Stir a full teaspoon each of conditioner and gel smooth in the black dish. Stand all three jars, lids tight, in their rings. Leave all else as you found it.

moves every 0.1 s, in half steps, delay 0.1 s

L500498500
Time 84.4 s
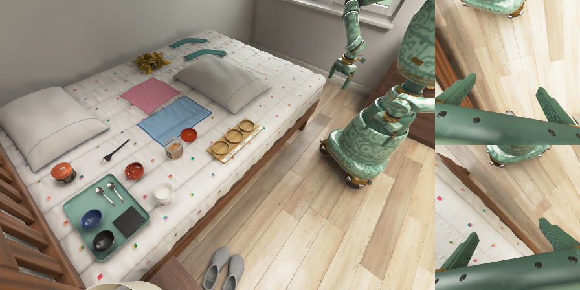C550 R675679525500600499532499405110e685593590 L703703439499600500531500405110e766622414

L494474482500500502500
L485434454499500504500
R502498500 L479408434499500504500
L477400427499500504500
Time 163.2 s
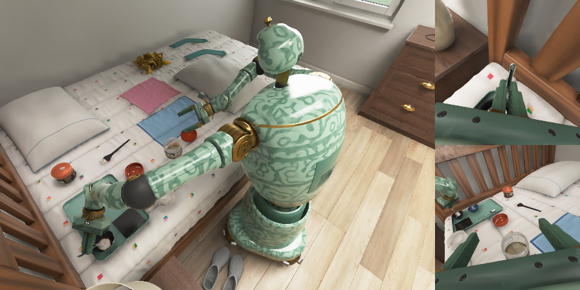C550 R455679438410531469468500595110e553642505 L384710303482566427403500523006e447630321

L515492497487502503500
L517498496498502500500
L515506495513500495500
L509512496524500493500
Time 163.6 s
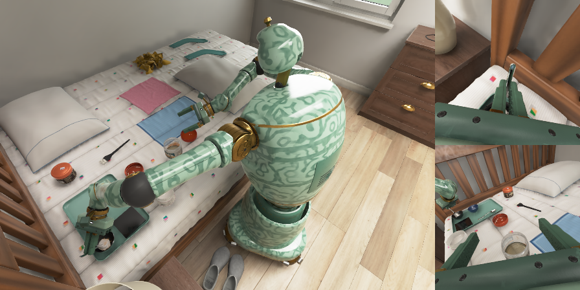C550 R455679438410531469468500595110e553642505 L386709303481564426403500524006e447628321

L502514498526502493500
L494508507519502496500
L487502514509502498500
L479500510
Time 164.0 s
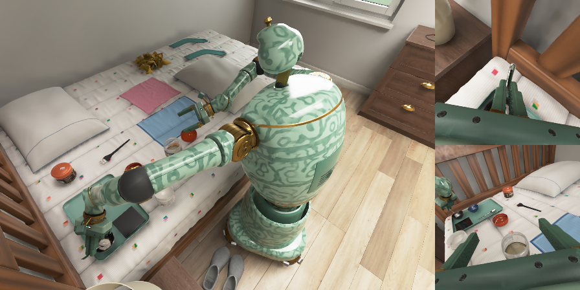C550 R455679438410531469468500595110e553642505 L386712303483575436403500525006e447623322

L474500505498502502500
L482490498485502505500
L495480497471502510500
L509478496465504511500
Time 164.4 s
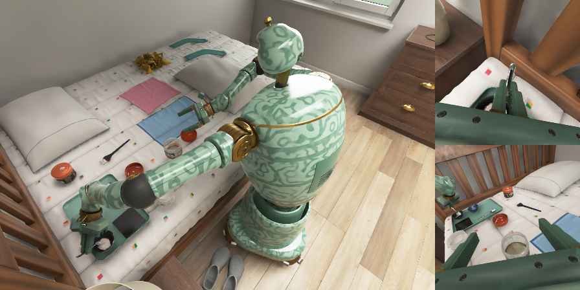C550 R455679438410531470468500595110e553642505 L382711304482570431404500526006e447629321

L518482494470504508500
L524492493487502503500
L524502491507500497500
L518512492524500493500
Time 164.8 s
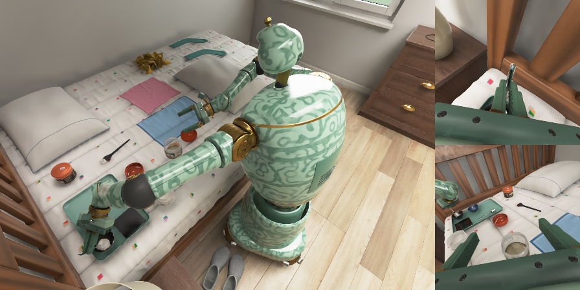C550 R455679438410531469468500595110e553642505 L386709303477560423404500529006e447627321

L509518496535502489500
L498514508530502492500
L493506515519502496500
L485504513
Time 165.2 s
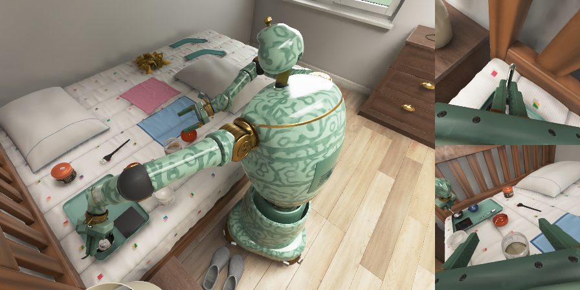C550 R455679438410531469468500595110e553642505 L386712304480575437405500530006e447621322

L478500508
L480496498494502501500
L487490493487502505500
L497486495480502508500
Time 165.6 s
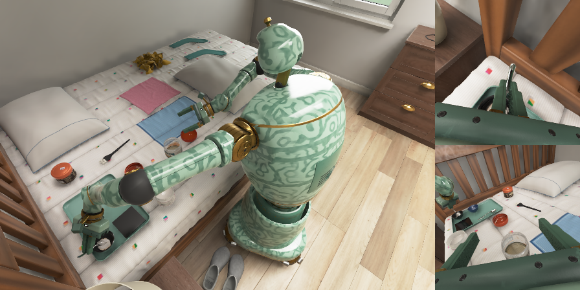C550 R455679438410531469468500595110e553642505 L382711304479572434405500531006e447626321

L505486497480504508500
L511490496487504505500
L513496495496502501500
L511502496505500497500
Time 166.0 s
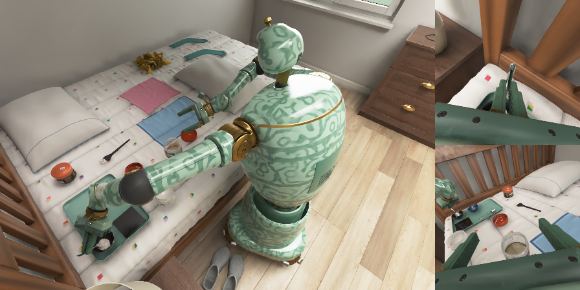C550 R455679438410531469468500595110e553642505 L384709303475565428406499533006e447626322

L507506497511500494500
L500506500513502495500
L496504501511502496500
L496504501509502498500
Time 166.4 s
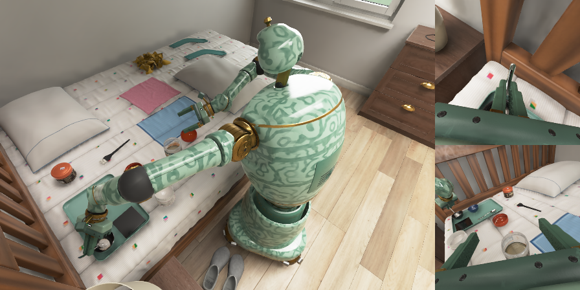C550 R455679438410531469468500595110e553642505 L384711303477571434406500534006e447622322

L496502501507502497500
L493500503504502499500
L491498504500502500500
L493494503493502505500
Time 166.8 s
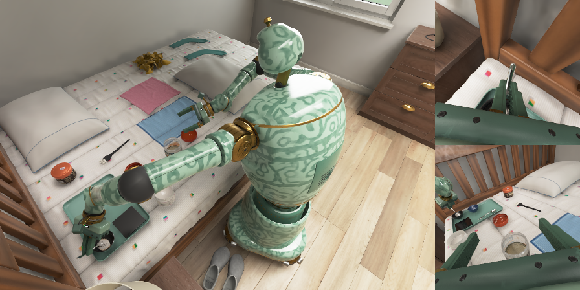C550 R455679438410531469468500595110e553642505 L383711303477573436406500535006e447622322

L496490501484502507500
L502486500480502508500
L509486498480502508500
L513492495
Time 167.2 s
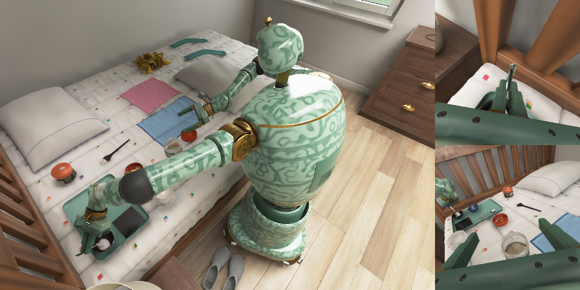C550 R455679438410531470468500595110e553642505 L382709304472565429407500536006e447625322

L518500492500502500500
L516510491516502493500
L511514496527502489500
L503512507524502491500
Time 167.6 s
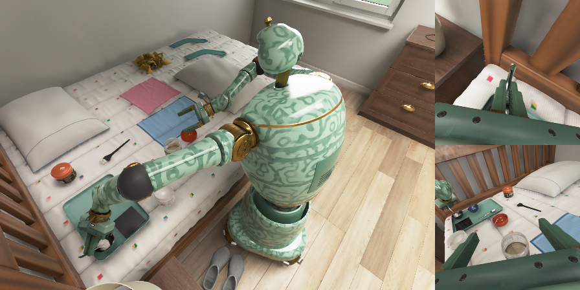C550 R455679438410531469468500595110e553642505 L385710302472568432407500538007e447621322

L496506518516502493500
L486502519
L474500515
L472498504498502502500
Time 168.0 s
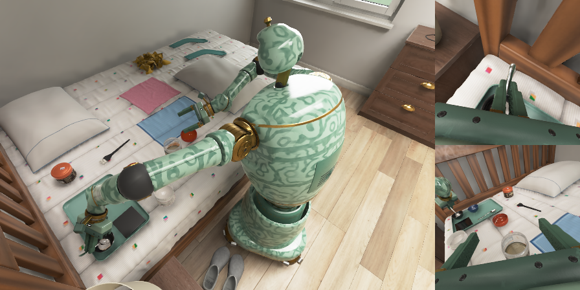C550 R455679438410531469468500595110e553642505 L384712306475575439408500538006e448620322

L477496495493504503500
L490486492482502508500
L501480494470502514500
L511480496466502515500
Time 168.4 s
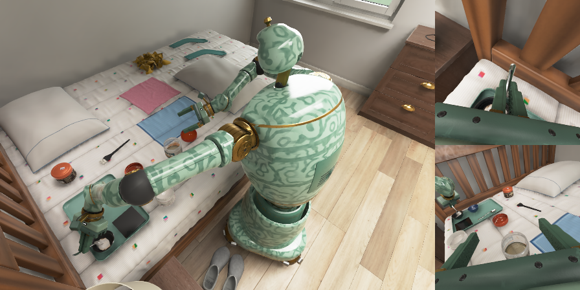C550 R455679438410531470468500595110e553642505 L380710305471569433408500540006e447625321

L517482496470502514500
L523490491486502507500
L525500489502502498500
L521508488518502492500
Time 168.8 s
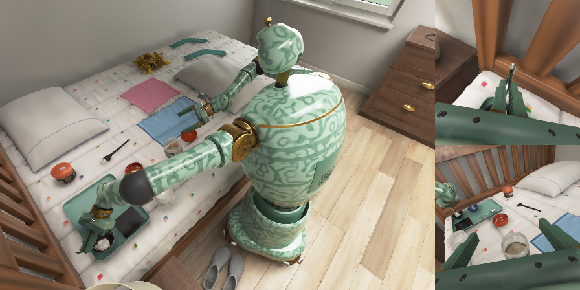C550 R455679438410531469468500595110e553642505 L383708303465555424409500541006e447626322

L514516491530502486500
L509516498532502484500
L505514505527500487500
L503508507516500493500
